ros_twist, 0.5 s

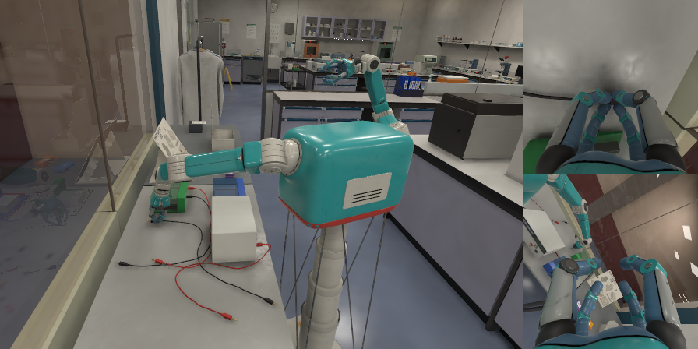R 338 -122 651, 13 97 -21, 95 -6 32, 39, tips 0 -27 123, 26 0 123, 0 26 123, -26 0 123. L 472 597 19, 4 22 -98, -57 80 16, 8, tips 0 12 123, 8 0 121, 0 -9 121, -15 0 123. Base. Camera -822 753 813, 81 -42 -41, -44 -90 5

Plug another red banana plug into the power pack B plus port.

right_twist: {linear: {x: 0.000, y: 0.000, z: 0.000}, angular: {x: 0.00, y: 0.00, z: 0.00}}
right_gripper: {position: 0.040}
right_thumb: {thumb_x: 0.000, thumb_y: 0.000, thumb_z: 0.000}
right_index: {index_x: 0.000, index_y: 0.000, index_z: 0.000}
right_middle: {middle_x: 0.000, middle_y: 0.000, middle_z: 0.000}
right_ring: {ring_x: 0.000, ring_y: 0.000, ring_z: 0.000}
left_twist: {linear: {x: 0.001, y: 0.002, z: -0.006}, angular: {x: 0.00, y: 0.00, z: 0.00}}
left_gripper: {position: 0.000}
left_thumb: {thumb_x: 0.000, thumb_y: 0.014, thumb_z: 0.011}
left_index: {index_x: 0.018, index_y: 0.000, index_z: 0.016}
left_middle: {middle_x: 0.000, middle_y: -0.018, middle_z: 0.016}
left_ring: {ring_x: -0.018, ring_y: 0.000, ring_z: 0.016}
cmd_vel: {linear: {x: 0.000, y: 0.000}, angular: {z: 0.000}}
